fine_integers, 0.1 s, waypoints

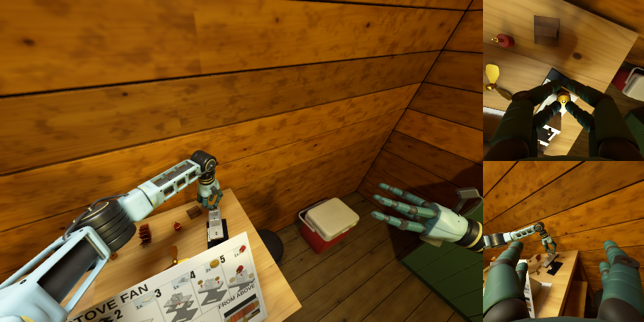R 436 -329 370, 60 80 -7, 73 -58 -37, 112, tips 19 -66 131, 19 66 131, -19 66 131, -19 -66 131. L 581 163 131, 0 0 -100, 75 -66 1, 6, tips 19 11 132, 19 -11 131, -19 -11 131, -19 10 131. Base. Camera 136 4 714, 78 5 -62, 7 -100 0
43620,-32886,37011,-17663,-5015,-13607,11170,1857,-6584,13116,1857,6568,13122,-1857,6568,13122,-1857,-6568,13122,58056,16325,13122,28584,12920,40,572,1897,1123,13156,1857,-1069,13126,-1857,-1081,13057,-1857,1039,13056,0,0,0

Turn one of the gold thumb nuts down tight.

43757,-32817,36982,-17674,-5020,-13603,11170,1857,-6583,13116,1857,6567,13123,-1857,6567,13122,-1857,-6567,13123,58670,15703,12556,30817,6135,74,587,1893,1059,13053,1857,-1099,13137,-1857,-1148,13127,-1857,1193,13143,10,4,-1
